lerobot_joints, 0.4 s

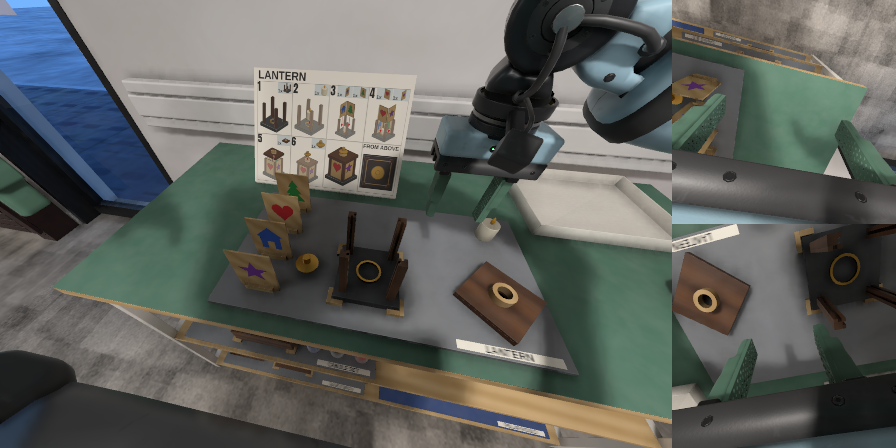R joints 138 30 -83 100 -74 102 -107, 491 -117 187, 0 0 -100, 1 100 0, 58. L joints 47 123 16 121 -47 97 -146, 327 376 279, 0 0 -100, 0 100 0, 110. Torso joints 309. Base. Head 10 46. Camera 223 14 410, 68 12 -73, 17 -99 0
{"right_j1.pos": 138.1, "right_j2.pos": 30.1, "right_j3.pos": -82.7, "right_j4.pos": 99.8, "right_j5.pos": -74.4, "right_j6.pos": 101.9, "right_j7.pos": -107.4, "right_grip.pos": 52, "left_j1.pos": 47.1, "left_j2.pos": 122.6, "left_j3.pos": 15.7, "left_j4.pos": 120.8, "left_j5.pos": -46.8, "left_j6.pos": 96.7, "left_j7.pos": -145.9, "left_grip.pos": 100, "t1.pos": 309.2, "forward.pos": 0.0, "left.pos": 0.0, "turn_left.pos": 0.0, "pan.pos": 9.9, "tilt.pos": 46.5}

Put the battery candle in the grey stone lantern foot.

{"right_j1.pos": 134.4, "right_j2.pos": 35.9, "right_j3.pos": -86.0, "right_j4.pos": 92.4, "right_j5.pos": -80.5, "right_j6.pos": 99.9, "right_j7.pos": -121.8, "right_grip.pos": 52, "left_j1.pos": 47.0, "left_j2.pos": 122.6, "left_j3.pos": 15.7, "left_j4.pos": 120.8, "left_j5.pos": -46.8, "left_j6.pos": 96.7, "left_j7.pos": -145.9, "left_grip.pos": 100, "t1.pos": 309.2, "forward.pos": -0.1, "left.pos": -0.2, "turn_left.pos": 0.0, "pan.pos": 9.9, "tilt.pos": 46.5}
